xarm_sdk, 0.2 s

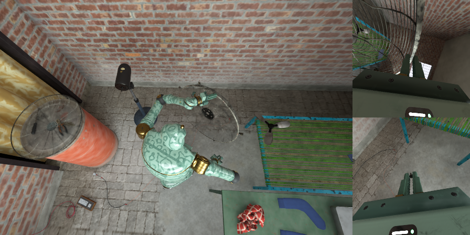R 310 -393 707, 68 -24 -70, -33 -94 1, 9. L 535 -101 1355, 77 -63 -10, 11 -2 99, 9. Base. Camera -122 -203 2359, 33 24 -91, 51 -86 -4
right.set_servo_cartesian([309.9, -393.0, 707.5, 179.3, -45.8, -18.7])
right.set_gripper_position(68)
left.set_servo_cartesian([534.9, -100.6, 1355.2, 95.5, 3.2, 51.2])
left.set_gripper_position(69)
base.move(0.0, 0.0, 0.0)

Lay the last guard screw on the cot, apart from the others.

right.set_servo_cartesian([309.7, -393.0, 707.5, 179.3, -45.9, -18.7])
right.set_gripper_position(0)
left.set_servo_cartesian([534.2, -100.5, 1357.3, 94.8, 2.9, 51.2])
left.set_gripper_position(0)
base.move(20.7, -2.7, -1.7)
